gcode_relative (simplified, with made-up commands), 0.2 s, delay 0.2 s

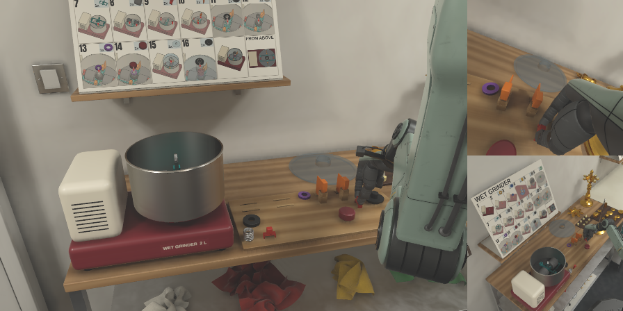R 223 -497 42, 16 8 -98, 38 -92 -1, 0, tips 19 42 148, 21 69 150, 8 52 85, -14 48 76. Base. Camera 115 381 562, 45 -78 -43, -87 -49 -3

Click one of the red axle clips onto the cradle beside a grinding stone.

G91 G1 X9.9 Y7.7 Z37.7 A0.2 B0.4 C0.5 S0.0
M100 (middle) 0.0 0.3 -1.5
M100 (ring) 0.0 1.0 -1.3
